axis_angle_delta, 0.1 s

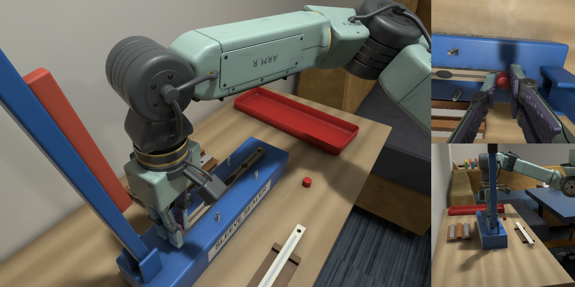R 630 295 89, 0 1 -100, -25 97 1, 16. Base. Camera 394 417 461, 58 -51 -63, -67 -74 -2

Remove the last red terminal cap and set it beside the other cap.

position: 0.0 0.0 0.4; rotation: 0.87 0.12 0.48 0.1; gripper: 0.8
